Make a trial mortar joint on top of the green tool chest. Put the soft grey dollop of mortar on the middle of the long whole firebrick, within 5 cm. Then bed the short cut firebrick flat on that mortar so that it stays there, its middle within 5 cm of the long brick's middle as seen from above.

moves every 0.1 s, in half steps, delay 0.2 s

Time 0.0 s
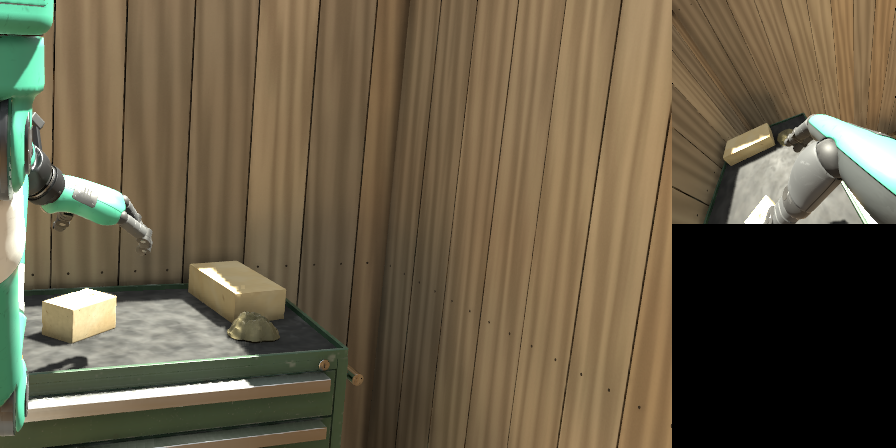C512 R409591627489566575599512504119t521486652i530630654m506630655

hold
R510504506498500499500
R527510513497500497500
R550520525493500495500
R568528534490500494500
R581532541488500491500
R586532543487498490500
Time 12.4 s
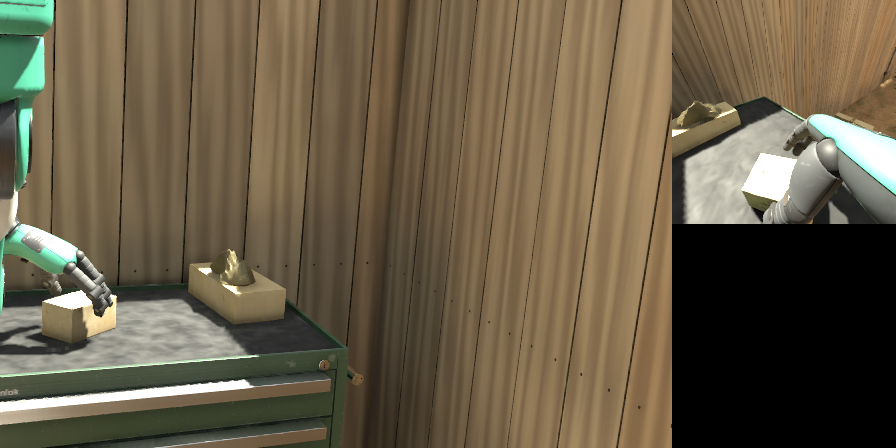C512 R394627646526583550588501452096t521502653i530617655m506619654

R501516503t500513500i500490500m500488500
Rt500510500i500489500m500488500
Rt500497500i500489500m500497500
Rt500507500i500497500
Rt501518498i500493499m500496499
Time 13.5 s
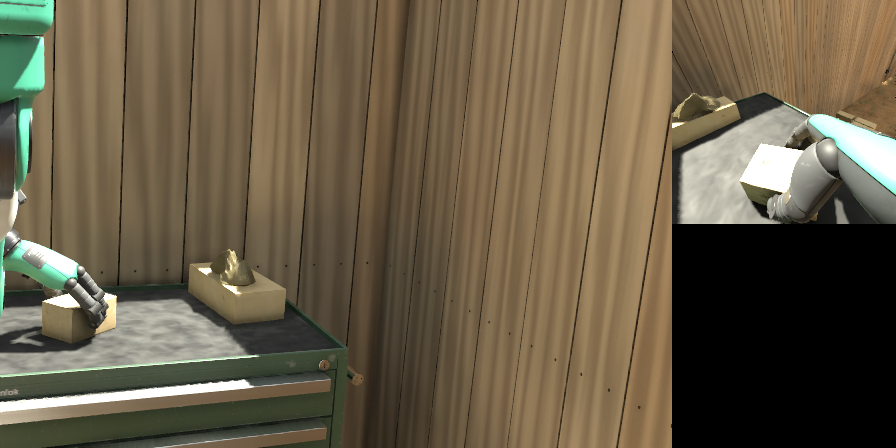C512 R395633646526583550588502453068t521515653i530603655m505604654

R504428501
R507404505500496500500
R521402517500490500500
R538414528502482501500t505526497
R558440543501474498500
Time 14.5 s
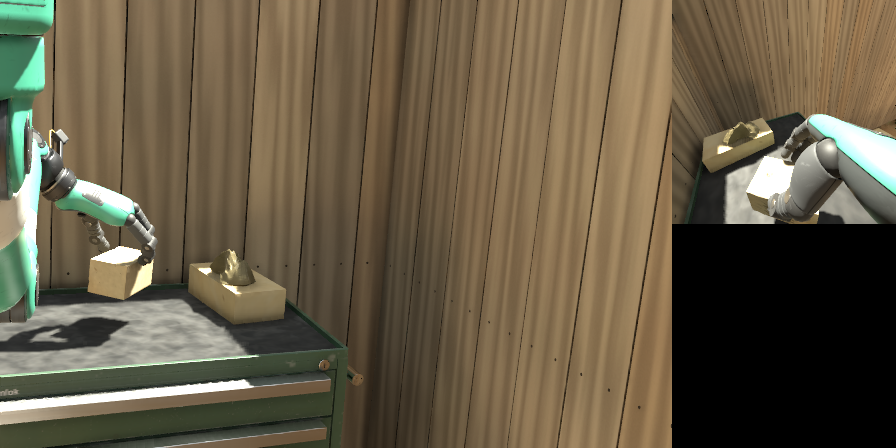C512 R415604663507583555599502484037t524535651i529590653m506595653

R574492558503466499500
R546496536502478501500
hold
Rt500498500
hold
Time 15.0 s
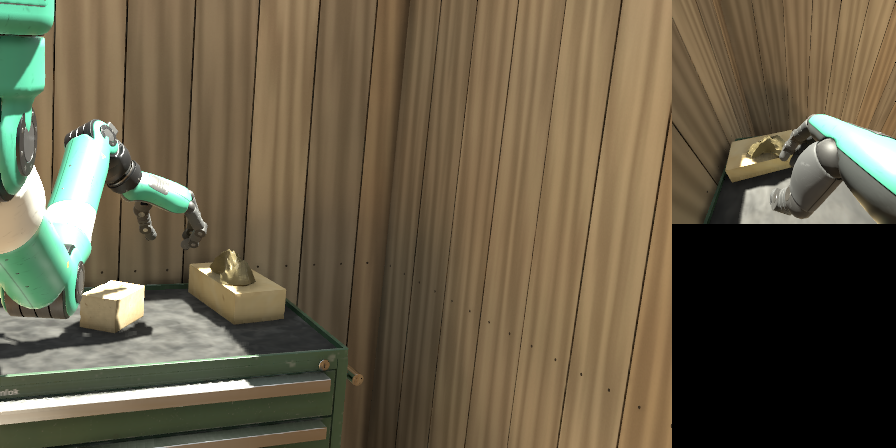C512 R429601674494583556600502508049t521524653i530593655m506593655

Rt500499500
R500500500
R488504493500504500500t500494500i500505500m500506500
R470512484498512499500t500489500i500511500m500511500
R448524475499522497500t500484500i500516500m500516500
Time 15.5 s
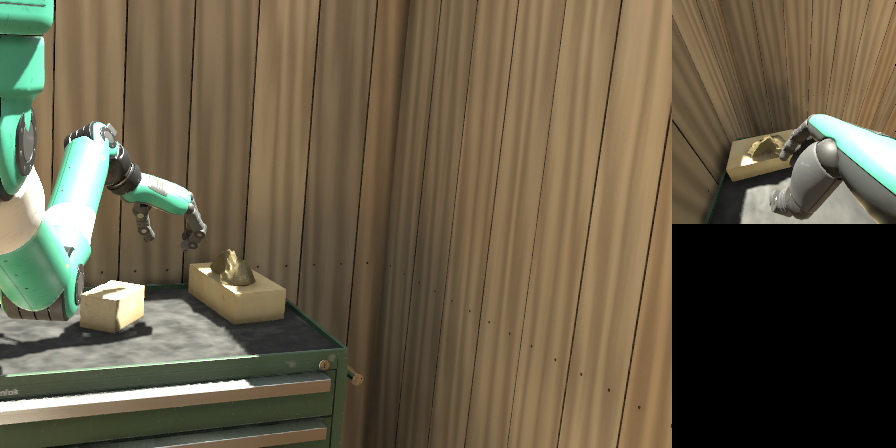C512 R428602674495582556600502506052t521522653i530595655m506595655

R431534468499528497500t500482500i500517499m500517499
R422544464496530499500t500483500i500517499m500517499
R424550463496530499500t500484500i500513500m500517500
R441550470497524497500t501488499i500513499m500515500
R460546482498516499500t500491498
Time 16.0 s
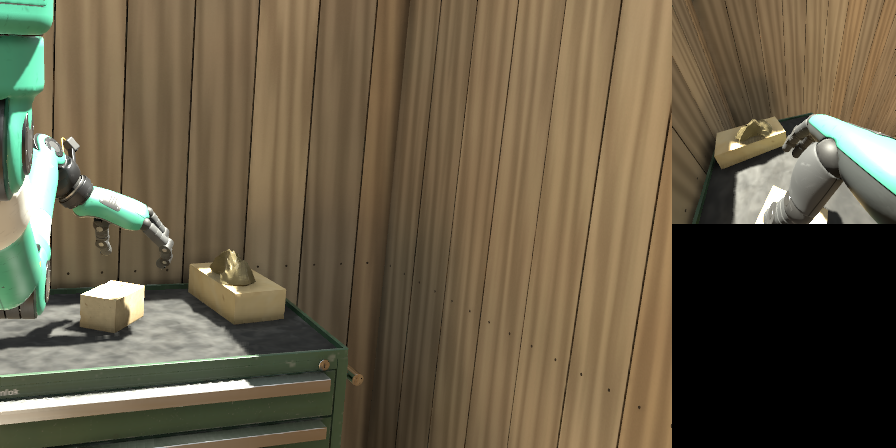C512 R413610666508583555599500484099t521498653i530618655m505618654

R480530492497508501500i500506499
R493512497
hold
R500500500500500500500t500499500
R500498500
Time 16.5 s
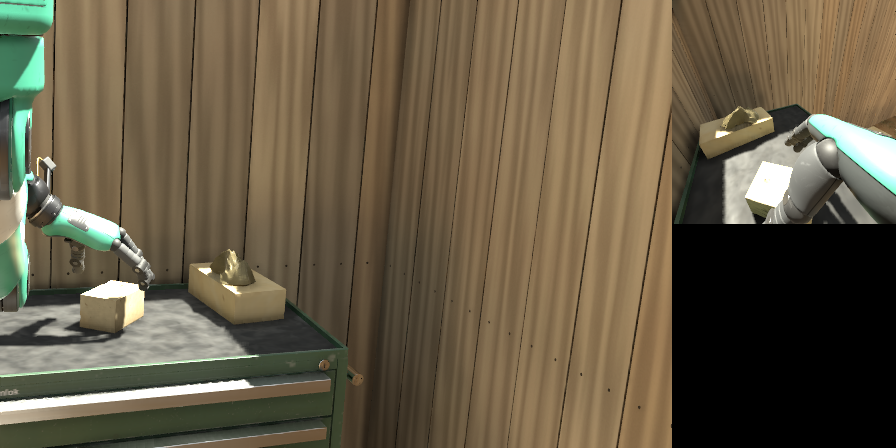C512 R406619662515584553597499474119t521487652i530630653m505630654

hold
hold
R500520500t500506501i500499500m500499500
R502542501t500512501i500493501m500493500
R501552503t500516501i500488501m500488500
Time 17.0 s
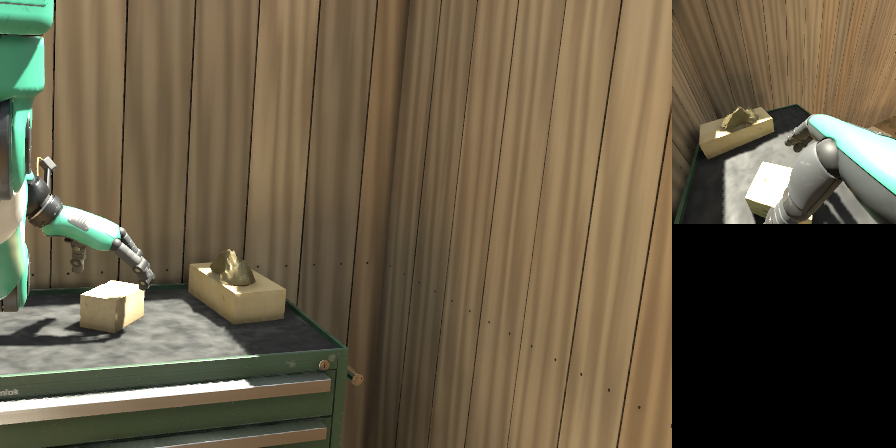C512 R406620662515583553597499474119t521487652i530630654m505630654

R500548504t500514500i500486500m500488500
R500542504t500513500i500488500m500488500
R503532503t500514500i500488500m500488500
R501516503t500516500i500487500m500488500
R499504502t500512500i500488500m500488500
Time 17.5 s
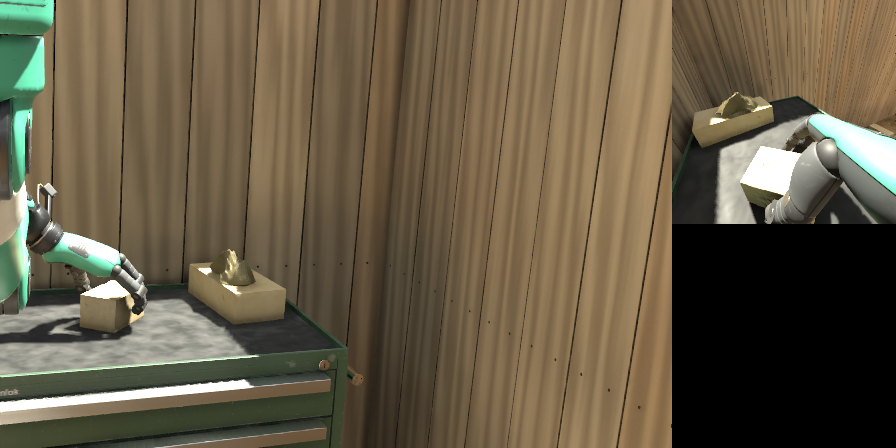C512 R406632663515583553597499474085t521508653i530612654m506614654

Rt500499500i500493500m500488500
Rt500502500i500497500m501500500
Rt501514499i500492500m500499499
Rt502525497i500487499m500497499
R500500500t502527497i499485499m500493499
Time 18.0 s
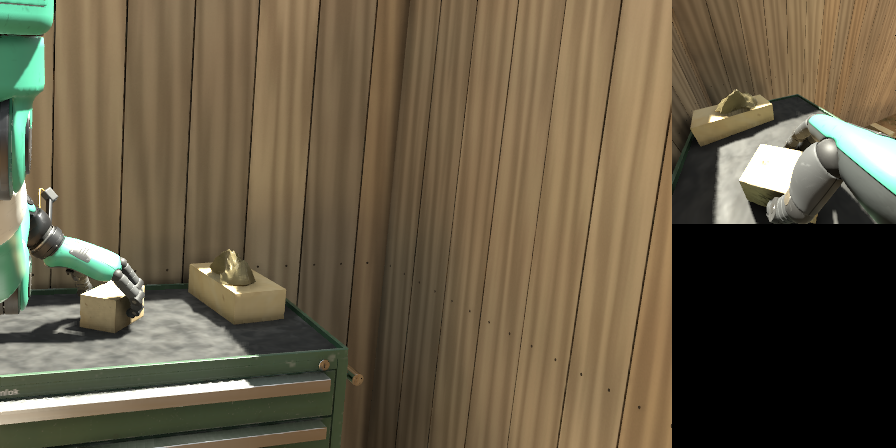C512 R406633663515583553597499474070t521513653i530603655m506604654

Rt502527496i499483498m500491499
R503496499i499482498
R503480499
R502456501
R502422505
R507398505500496500500
